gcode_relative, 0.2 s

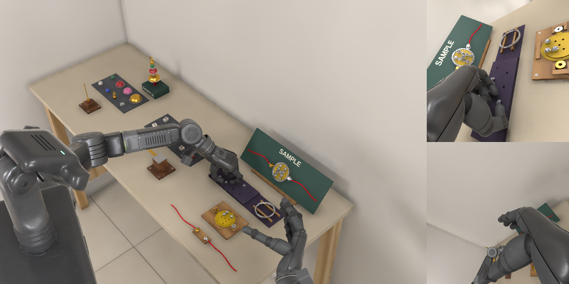R 467 -49 346, -28 94 17, 96 29 -5, 96, tips 15 -12 123, 21 106 124, 4 106 125, -13 107 122, -28 104 102. L 550 364 9, 6 -6 -100, -77 63 -8, 9, tips 17 -30 106, 18 -64 108, 7 -43 74, -10 -40 66, -21 -39 60. Camera 115 -667 1228, 26 69 -68, 92 -39 -4

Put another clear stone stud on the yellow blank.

T2 G91 G1 X0.2 Y0.1 Z-3.2 A0.0 B0.0 C0.0 S5.4
T2 M100 (index) 0.3 3.6 0.2
